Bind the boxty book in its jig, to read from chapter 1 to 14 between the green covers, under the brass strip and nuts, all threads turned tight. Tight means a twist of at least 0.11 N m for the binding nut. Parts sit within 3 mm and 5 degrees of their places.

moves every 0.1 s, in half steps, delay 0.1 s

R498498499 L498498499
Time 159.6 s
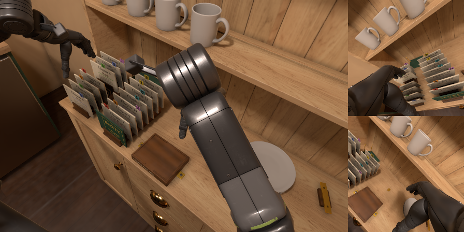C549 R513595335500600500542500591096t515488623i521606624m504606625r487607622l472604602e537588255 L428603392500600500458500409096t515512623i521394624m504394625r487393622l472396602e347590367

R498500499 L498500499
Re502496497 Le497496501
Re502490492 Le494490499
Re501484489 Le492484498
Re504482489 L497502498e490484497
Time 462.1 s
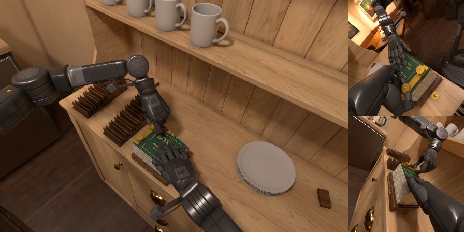C549 R502664329491596526465473590030t556604574i527644596m504654601r482645597l460623585e552602230 L486653369500600501442499581012t519473607i518435608m507455563r490457556l478458551e400610373

L498500503498440499500t498506500i499494499m500501505r500500503l500500502e445492515
L496500502500418500500t499503500m500502507r500502506l501502505
L496498502500408500500t499501500m500501508r500501504l501503506
L497500501501410498500t499499500i499499500m499500506r500502505l501501503
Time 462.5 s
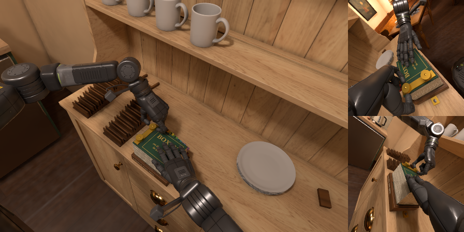C549 R502664329491596526465473590030t556604574i527643597m504653602r482645597l460623585e552601230 L485653370499600501411499546020t518478607i518430607m507457568r490458560l478459554e388607376

L497498501499414497500m499500504r500501504l500500502
L497498501498416499500m500500503r500502503l500500502
L499498502498416499500r500500502
L499500502500414500500r500500502
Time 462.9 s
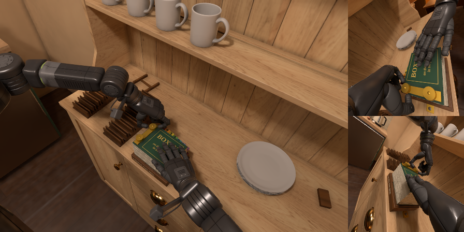C549 R502664329491596526465473590030t556604574i527643597m504653602r482645597l460623585e552602230 L485653370499600500401499487019t517477607i517429608m506457574r490460564l478460558e384600377

L499500502500406500500l501500501
L499498502500398500500
L499498502501394498500
L499500502500392500500l500501501e584494478
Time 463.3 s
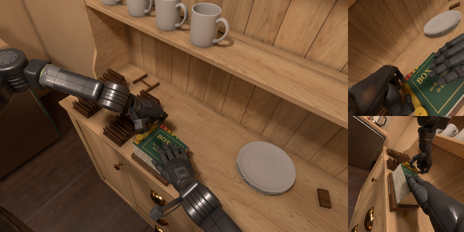C549 R502664329491596526465473590030t556604574i527643597m504653602r482645597l460623585e552602230 L485653370500600500431500428019t517477607i517429608m507457574r490460566l479460559e394598375

L500500500500390500500
L498500499501390503500
L498500499501390503500e591492457
L498500499499390502500e589468449
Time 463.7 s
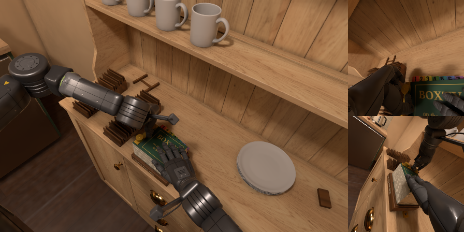C549 R502664329491596526465473590030t556604574i527643597m504654602r482645597l460623585e552602230 L485653369500600500501500400019t517477607i517429608m507457574r490460566l479461560e412598368

Ri500499502 L498498499500388500500
L498498499500396500500t500497500i500503500e571506453
L498500499500416500500t501495500i501505500e553498459
Ri500499501 L499498502500438500500e540484465
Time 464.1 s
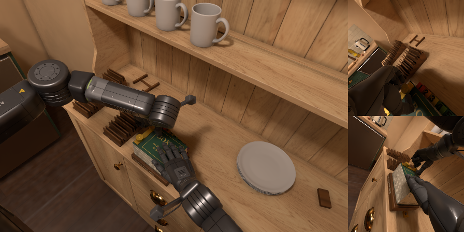C549 R502664329491596526465473590030t556604574i527644597m504654602r482645597l460623585e552602230 L485653369500600500570500428017t517476607i517431608m507457574r490460566l478461560e426596359

L499498502500466500500i501505500
L499500502500486500500t500500499i500505500
Ri499500500 Lt499504499i500505500
Lt500501499i500501499
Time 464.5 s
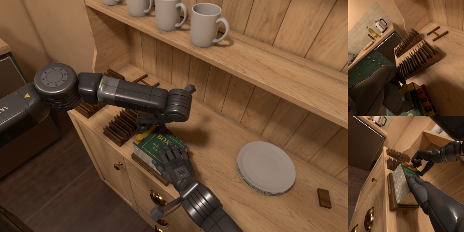C549 R502664329491596526465473590030t556604574i527644597m505654602r482645597l460623585e552602230 L485653369500600501584501446011t517473606i518436608m507457574r490460566l478461560e429595356

Rm501474520 Lt500497499i500503498m500500498r500500498l500499499
Lt501493498i501505497m500500497r500500497l501500497
Lt500493498i501506497m500500497l501499497
Ri501500500 Lt501493498i502508497m500500497r500500497
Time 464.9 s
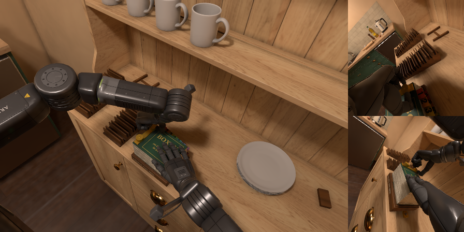C549 R502664329491596526465473590030t556604574i526644596m504653602r482645597l460623585e552602230 L485653369500600500584501446010t517472606i518436607m507457572r490460564l479461558e429595356

L497500501500502500500m500500497r500500497l501499498
Rm501474521 L497500501500518500500m500500497l500500498
Ri500499501 L498502503500540500500i501509496m500500497r500500497l500500498
L498502503500568500500m500500497l500500498
